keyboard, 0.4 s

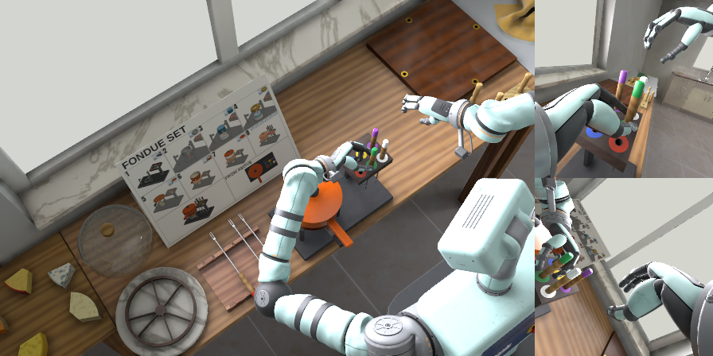R 291 1238 765, -28 89 35, -79 -42 44, 38, tips 12 14 104, 18 64 105, 3 65 106. L 195 1350 701, 87 49 -10, -17 11 -98, 10, tips 13 -24 105, 13 -56 105, 5 -36 61. Base. Camera 1558, -4 90 44, 100 5 0

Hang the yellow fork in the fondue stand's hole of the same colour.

L> a33 r17 i2 e1 j3 x1 middle 0 -1 1
